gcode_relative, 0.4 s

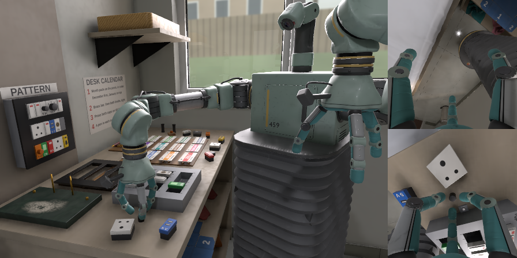R 549 -184 35, 0 0 -100, -38 -93 0, 32, tips 0 -24 147, 21 12 147, -21 12 147. L 360 221 228, 0 0 -100, 0 -100 0, 142, tips 0 82 147, 71 -41 147, -71 -41 147. Base. Camera 860 338 398, -68 -69 -24, -70 71 -3

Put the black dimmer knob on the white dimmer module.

T1 G91 G1 X-0.2 Y0.7 Z-10.6 A0.0 B0.0 C0.0 S32.2
